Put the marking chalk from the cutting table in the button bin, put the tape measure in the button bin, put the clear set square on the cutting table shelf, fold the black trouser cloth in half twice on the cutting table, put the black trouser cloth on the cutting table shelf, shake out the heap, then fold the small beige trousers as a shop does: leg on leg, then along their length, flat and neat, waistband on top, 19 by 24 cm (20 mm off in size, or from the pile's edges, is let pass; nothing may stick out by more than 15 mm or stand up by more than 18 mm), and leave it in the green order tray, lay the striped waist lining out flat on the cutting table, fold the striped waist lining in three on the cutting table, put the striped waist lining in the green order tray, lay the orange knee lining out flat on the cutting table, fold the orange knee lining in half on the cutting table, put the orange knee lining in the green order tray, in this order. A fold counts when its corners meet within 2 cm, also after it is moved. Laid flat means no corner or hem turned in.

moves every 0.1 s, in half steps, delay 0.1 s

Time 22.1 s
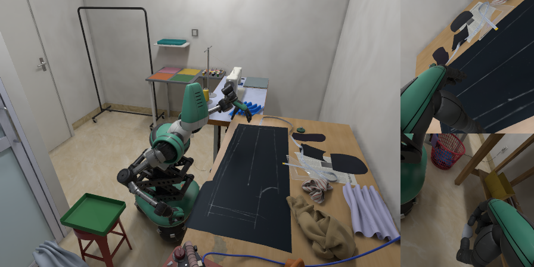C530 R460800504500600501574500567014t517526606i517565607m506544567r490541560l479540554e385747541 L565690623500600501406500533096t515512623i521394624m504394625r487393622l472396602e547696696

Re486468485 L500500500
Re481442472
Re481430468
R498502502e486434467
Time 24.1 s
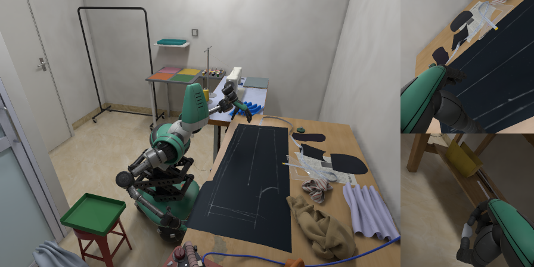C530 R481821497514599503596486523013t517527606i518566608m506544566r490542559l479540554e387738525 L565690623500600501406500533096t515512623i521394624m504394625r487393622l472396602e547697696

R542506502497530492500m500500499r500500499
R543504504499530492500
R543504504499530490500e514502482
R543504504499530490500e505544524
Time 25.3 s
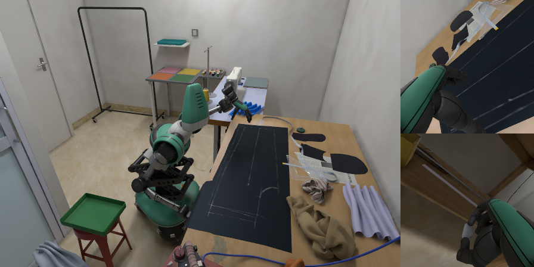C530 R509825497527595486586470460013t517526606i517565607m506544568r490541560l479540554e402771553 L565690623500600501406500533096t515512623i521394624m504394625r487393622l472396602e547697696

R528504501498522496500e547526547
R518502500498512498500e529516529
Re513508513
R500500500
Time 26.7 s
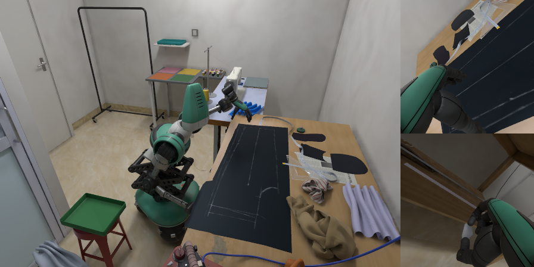C530 R518826499528594481579466448014t517526606i517565607m506544568r490541560l479540554e414778564 L566690625500600501405500532096t515512623i521394624m504394625r487393622l472396602e547697698

B501501513
B501501514
B502501515
B502501516
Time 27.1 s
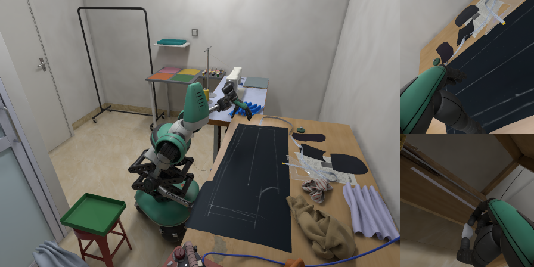C530 R523826502528594482581466451014t517526606i517565607m506544568r490541560l479540554e417778564 L566691630500600501404500528096t515512623i521394624m504394625r487393622l472396602e544697702

B502501517
B502501518
B502502518
B502502517
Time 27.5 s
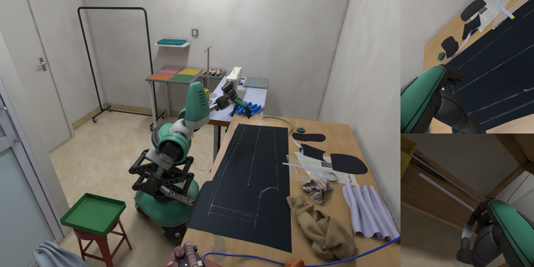C530 R530826507529594483583466455014t517526606i517565607m506544568r490541560l479540554e421778564 L567690637500600501403500523096t515512623i521394624m504394625r487393622l472396602e541697708

B502501517
B502501517
B501501516
B501501514
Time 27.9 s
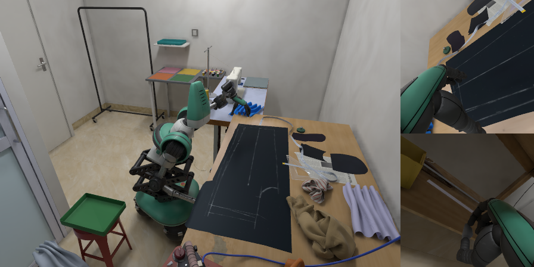C530 R537826513530594485585466460014t517526606i517565607m506544568r490541560l479540554e425778564 L567690645500600501402500518096t515512623i521394624m504394625r487393622l472396602e538697714

B501501513
B502501512
B501501510
B501501508
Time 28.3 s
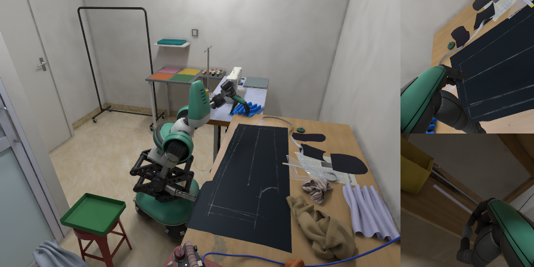C530 R541826517531594486586466463014t517526606i517565607m506544568r490541560l479540554e428778564 L567690650500600501401500515096t515512623i521394624m504394625r487393622l472396602e535697719

B501500507
B501500505
hold
hold
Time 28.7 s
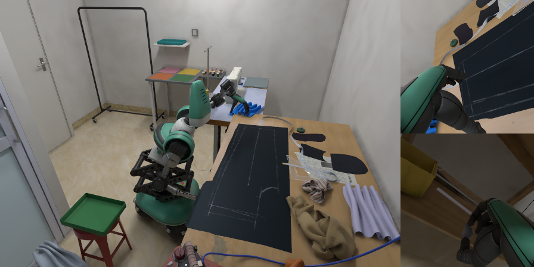C530 R545826520531594487587466465014t517526606i517565607m506544568r490541560l479540554e430778564 L567690654500600501401500512096t515512623i521394624m504394625r487393622l472396602e534697721

B500500501
hold
B500500502
B500500502
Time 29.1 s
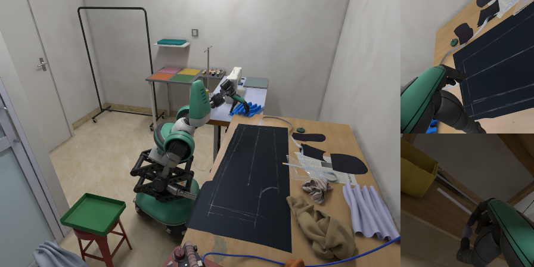C530 R545826520531594487587466465014t517526606i517565607m506544568r490541560l479540554e430778564 L567690654500600501401500512096t515512623i521394624m504394625r487393622l472396602e533697721

B500500503
B500500504
B500501504
B501501505
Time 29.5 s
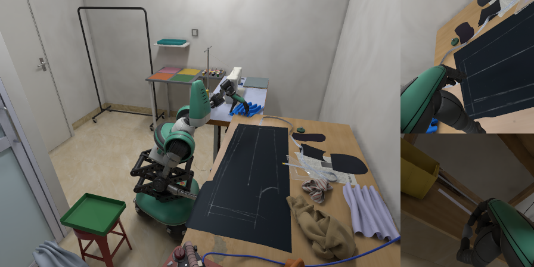C530 R546826521531594487588466466014t517526606i517565607m506544568r490541560l479540554e431778564 L566690655500600501401500511096t515512623i521394624m504394625r487393622l472396602e533697722

B501501505
B501500506
B500500506
B501500507
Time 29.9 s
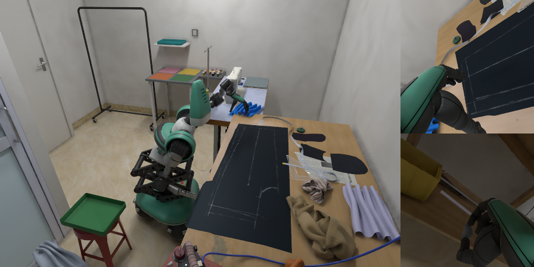C530 R548826523531594487588466467014t517526606i517565607m506544568r490541560l479540554e432778564 L566691657500600501400500510096t515512623i521394624m504394625r487393622l472396602e531697724

B501501507
B501501507
B500501508
B501500508
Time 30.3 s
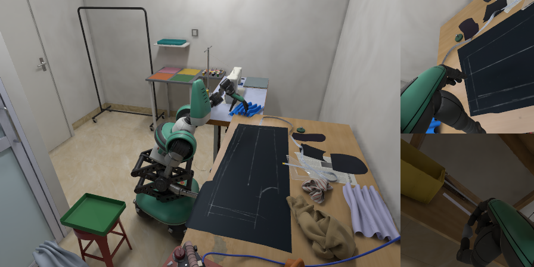C530 R550826526531594488589466469014t517526606i517565607m506544568r490541560l479540554e434778565 L566691660500600501400500508096t515512623i521394624m504394625r487393622l472396602e530697726

B501500508
B501500509
B501501509
B501501509
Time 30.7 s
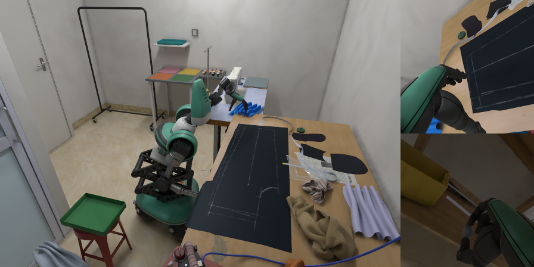C530 R553826529532594489590466471014t517526606i517565607m506544568r490541560l479540554e436778565 L566691664500600501400500505096t515512623i521394624m504394625r487393622l472396602e528697729

B501501509
B501501510
B501501510
L493498509 B499500494
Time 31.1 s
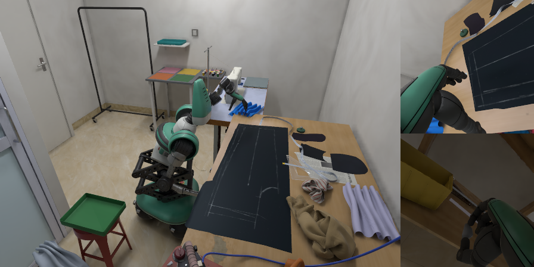C530 R556827532532594490590467473014t517526606i517565607m506544568r490541560l479540554e438778565 L566691666500600501400500503096t515512623i521394624m504394625r487393622l472396602e526697731

B497499481
L494498505 B497499479
hold
hold
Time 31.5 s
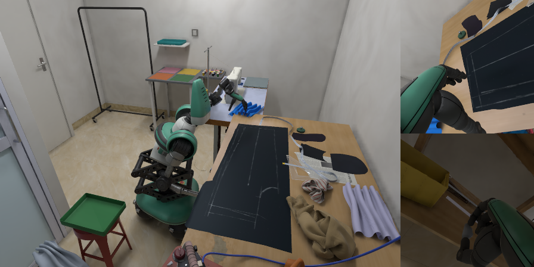C530 R553825529532594489590466471014t517526606i517565607m506544568r490541560l479540554e435778565 L565691664500600500400500505096t515512623i521394624m504394625r487393622l472396602e528697728

hold
L498498502
hold
hold
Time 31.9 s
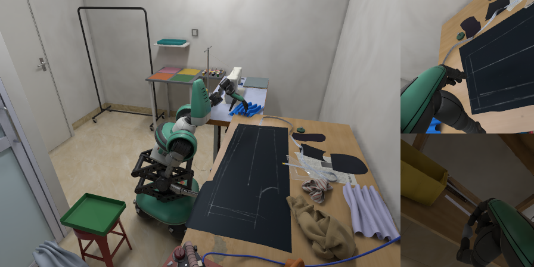C530 R552826528532594488589466470014t517526606i517565607m506544568r490541560l479540554e435778565 L566690662500600501400500506096t515512623i521394624m504394625r487393622l472396602e529697727

hold
hold
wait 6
L502498482500504498500e501488494
L504496461500508498500e503478490
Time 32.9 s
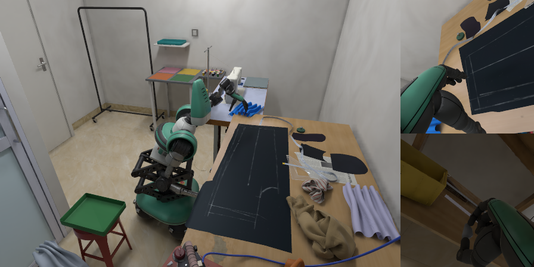C530 R552826527532594488589466470014t517526606i517565607m506544568r490541560l479540554e435778565 L566690662500600501400500506096t515512623i521394624m504394625r487393622l472396602e529697727

L506496439500512496500e506466481
L508494423498514496500e507460471
L509494415497516494500e512458461
L509494415497516494500e519472456
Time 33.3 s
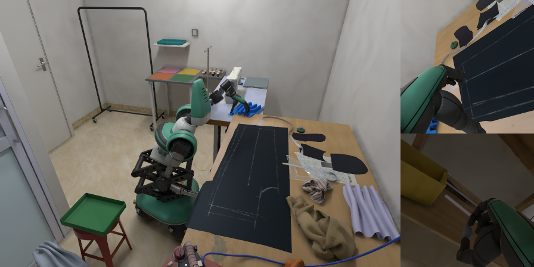C530 R552826527532594488589466470014t517526606i517565607m506544568r490541560l479540554e435777565 L567690650502600500401502514096t515512623i521394624m504394625r487393622l472396602e530690723

L511496414497516494500e525482449
L511492414495516494500
L509494415497516494500
L509496415497516494500
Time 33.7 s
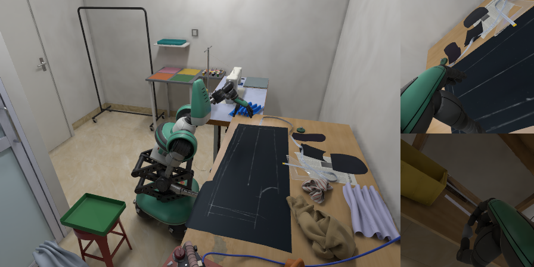C530 R552826527532594488589466470014t517526606i517565607m506544568r490541560l479540554e435778565 L570688631506600498404506526096t515512623i521394624m504394625r487393622l472396602e535685712

L509496415497516494500
L509496415497516494500
L509494417497516494500
L509494417495516494500e508490445
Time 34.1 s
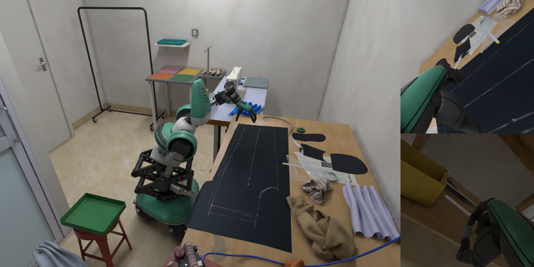C530 R552826527532594488589466470014t517526606i517565607m506544568r490541560l479540554e435778565 L572688613509600496408510537096t515512623i521394624m504394625r487393622l472396602e539683699

L509494417495516494500e504488445
L509494415497516494500
L511494414497516494500
L510494419497516494500
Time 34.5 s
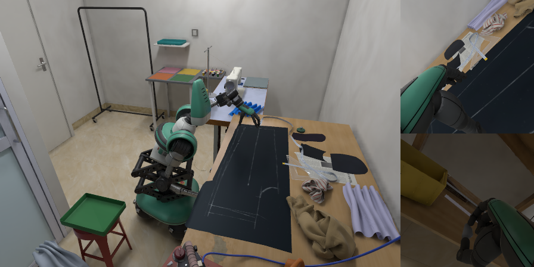C530 R552826527532594488589466470014t517526606i517565607m506544568r490541560l479540554e435778565 L574686595511599493413513548096t515512623i521394624m504394625r487393622l472396602e541681685

L507494433497512494500
Rt501501500r500500501 L505496453498508496500
L503496476498504496500
L501498492498502498500
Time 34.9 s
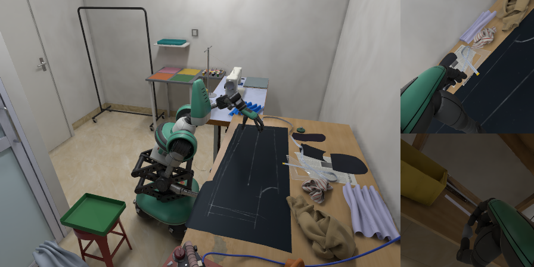C530 R552826527532594488589466470014t517526606i517565607m506544568r490541560l479540554e435778565 L576686581514599491418516555096t515512623i521394624m504394625r487393622l472396602e540681674

hold
hold
hold
hold
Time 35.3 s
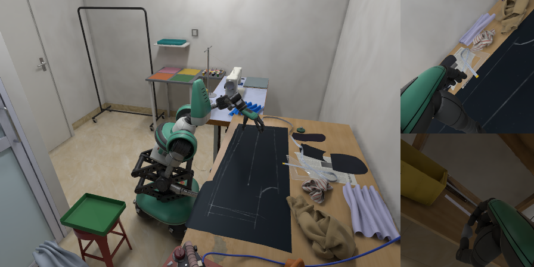C530 R552826527532594488589466470013t518526607i517565607m506544568r490541561l479540554e435778565 L576685579514598490419517556096t515512623i521394624m504394625r487393622l472396602e540681673

B500500505
B500499518
B500497535
B500496550
B500495560
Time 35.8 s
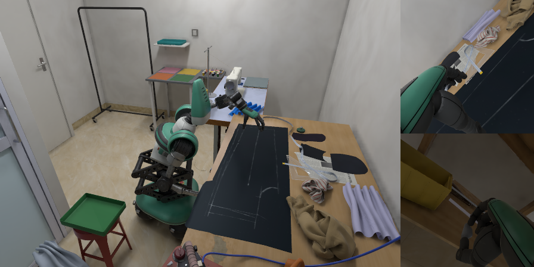C530 R557826533532594490591466475013t518526607i517565607m506544568r490541561l479540554e438778564 L578685586515598491416517552096t515512623i521394624m504394625r487393622l472396602e538681678

B499495563
B499496558
B500497547
L498500500 B500497531
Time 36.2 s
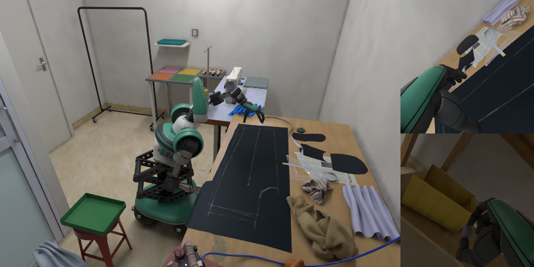C530 R571826554533594496594466491013t518526607i517565607m506544568r490541561l479540554e449778564 L583685610516598494408517536096t515512623i521394624m504394625r487393622l472396602e527681694

Rt499501499
hold
hold
hold
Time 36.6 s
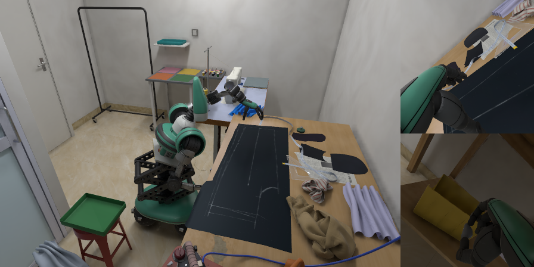C530 R575826561534594498594466496013t517526607i517565607m506544568r490541561l479540554e452778564 L584685617517598494407518531096t515512623i521394624m504394625r487393622l472396602e523681698

hold
hold
R502498500
R510498501
R523496504500502502500e523508494
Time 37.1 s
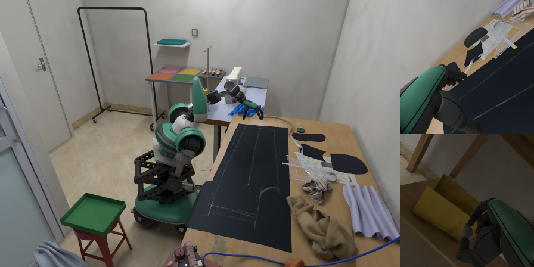C530 R575826561534594498594466496013t517526607i517566607m506544568r490541561l479540554e452778564 L584685618517598495407517531096t515512623i521394624m504394625r487393622l472396602e523681698

R539496504e539512486
R551494505502504502500e550514483
R555492506502504502500e556512480
R555492506500504504500e558510480
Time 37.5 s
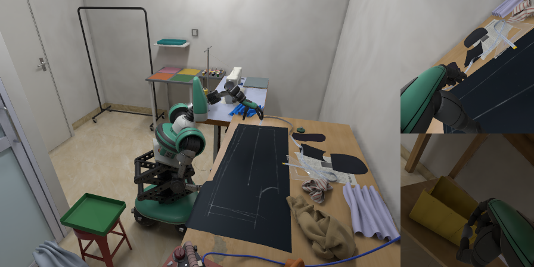C530 R583825562532595498594467494013t517526607i517566607m506544568r490541561l479540554e460780562 L584685618517598495407517531096t515512623i521394624m504394625r487393622l472396602e524681698

R555496504501502506500
R557500502501502508500
R556502500501500508500
R556504500501500510500
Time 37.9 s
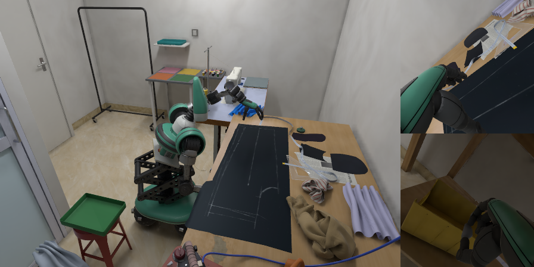C530 R595825563528596498596472492013t517526607i517566607m506544568r490541561l479540554e473782559 L584685618517598495407517531096t515512623i521394624m504394625r487393622l472396602e524681698

R556504498501500510500
R556504500501500510500t499502498r500500499
R554502498501500510500i501497499m500500499
R554502498501500510500t499503499i501496499r500501498l500501499
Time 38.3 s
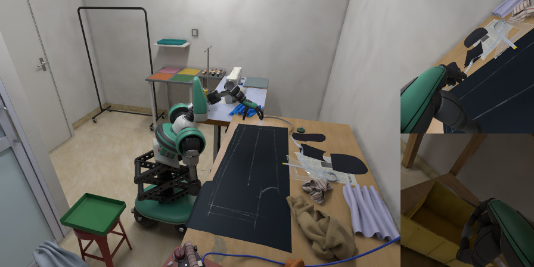C530 R606826562521598498597479492013t517526607i517566607m506544568r490541560l479540554e488782558 L584685618517598495407518531096t515512623i521394624m504394625r487393622l472396602e523681698

R544502499501500510500m500501498
R532502501501500506500m500501498r499501498l500501498
R516500500t499502499
R504498500500500500500t499501499i500497499m500499500l500499500
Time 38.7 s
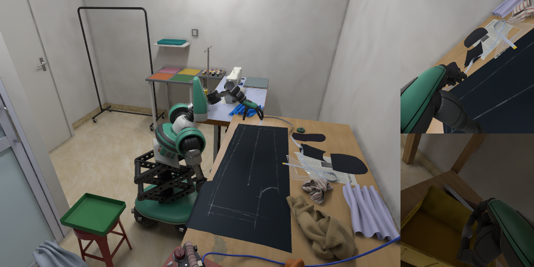C530 R615827562514599499599486492013t517527607i518566608m506544566r490542559l479541553e500780559 L584685618517598495407517531096t515512623i521394624m504394625r487393622l472396602e523681698

Rt500501499m500499502r500499501l500499501
Rr500499502l500499502
R500500500
R504506504500500502500
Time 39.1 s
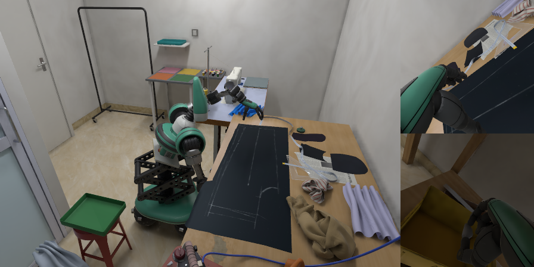C530 R616827562514599499599486492013t517527606i517566608m506544567r490541559l478540554e501780559 L584685618517598495407517531096t515512623i521394624m504394625r487393622l472396602e523681698

R509514507501498506500
R515524508501498510500
R519528510501498512500
R517534510499498512500
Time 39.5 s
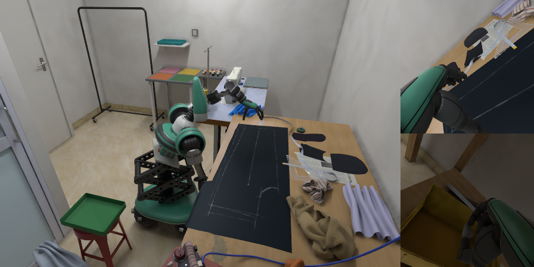C530 R618830563510600500599490493013t517527606i517566608m506544567r490541560l478540554e505779559 L584685618517598495407517531096t515512623i521394624m504394625r487393622l472396602e523681698

R513536507499498508500
R506538503501500506500
R504538502
R502540500500500502500
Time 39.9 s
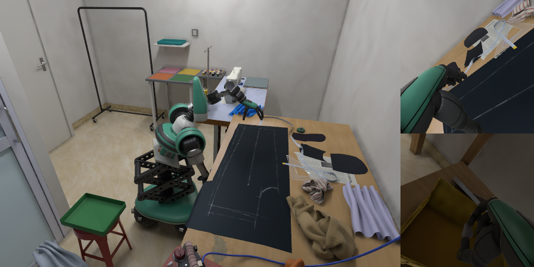C530 R621838564503600500600497494013t517527606i517566608m506544567r490541560l478540554e511777562 L584685618517598495407517531096t515512623i521394624m504394625r487393622l472396602e523681698

R502540500
R502540500500500502500
R502538500
R502530500
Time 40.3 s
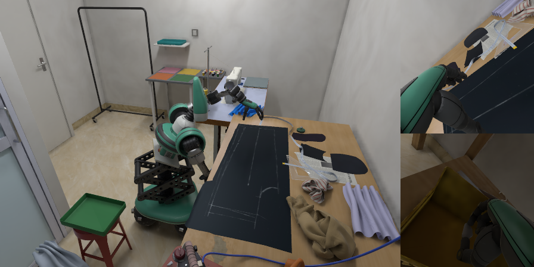C530 R621847564501600500600499494013t517527606i517566608m506544567r490541560l478540554e515776563 L584685618517598495407517531096t515512623i521394624m504394625r487393622l472396602e524681698

R500522500500500502500
R500510500
hold
hold
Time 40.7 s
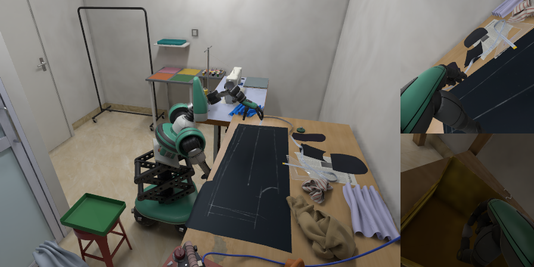C530 R621852564500600500600500494013t517527606i517566608m506544567r490541560l478540554e518774565 L584685618517598495407517531096t515512623i521394624m504394625r487393622l472396602e523681698

hold
R500506500
R500512500
R502514500
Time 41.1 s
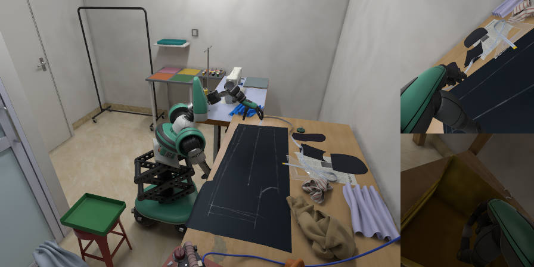C530 R621852564500600500600500494013t517527606i517566608m506544567r490541560l478540554e518774565 L584685618517598495407517531096t515512623i521394624m504394625r487393622l472396602e523681698

R502514500
R502516500
R500514500
R500508500
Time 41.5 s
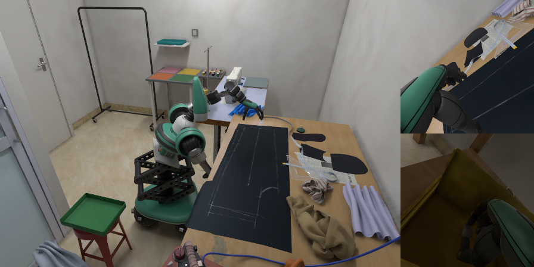C530 R622856564500600500600500494013t517527606i517566608m506544567r490541560l478540554e520773566 L584685618517598495407517531096t515512623i521394624m504394625r487393622l472396602e524681698

hold
hold
hold
Rt500500499i501498499
Rt499500500i500499500
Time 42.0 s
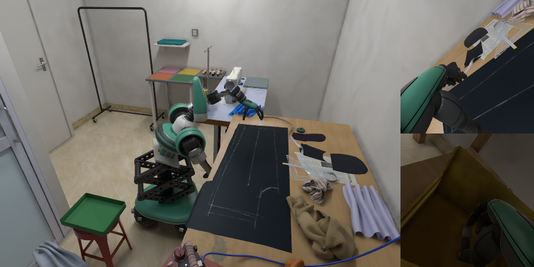C530 R622857564500600500600500494013t517527606i517566608m506544567r490541560l478540554e521773566 L584685618517598495407517531096t515512623i521394624m504394625r487393622l472396602e523681698

Rt500499500i500501500
Rt500498500i500502500
Rt500497500i500503500
Rt500495500i499506500m500500502r500500502l500500502
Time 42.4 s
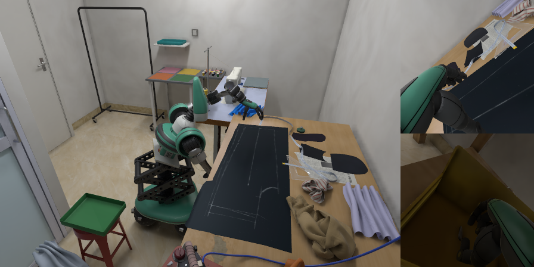C530 R622857564500600500600500494015t517525606i518567608m506544567r490541560l478540554e521773566 L584685618517598495407517531096t515512623i521394624m504394625r487393622l472396602e523681698

Rt500497500m500500505r500499503l501499503
Rm500500505r500499505
Rm500500504r500499503l501499503
Rm500500503r500500502
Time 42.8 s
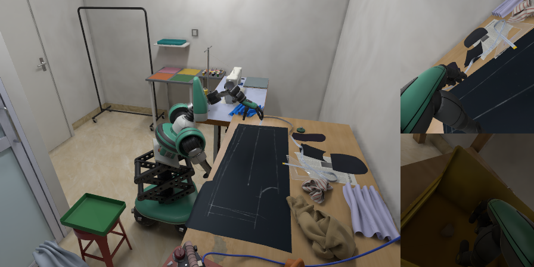C530 R622857564500600500600500494021t517522606i517573608m506543572r490540564l479539557e521773566 L584685618517598495407517531096t515512623i521394624m504394625r487393622l472396602e524681698

Rr500500502
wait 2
R500488500500500498500
R500476500
R498464498
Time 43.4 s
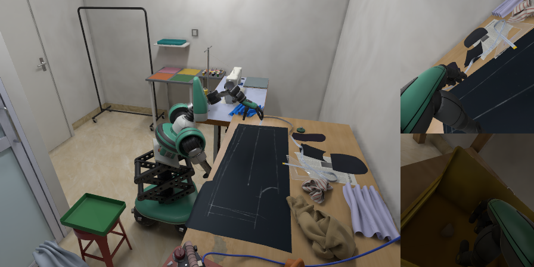C530 R622857564500600500600500494021t517522606i516573608m506543574r490540566l479539559e520773566 L584685618517598495407517531096t515512623i521394624m504394625r487393622l472396602e524681698

R496454500500500498500
R496448500
R498448500500500498500
R498448498500500498500
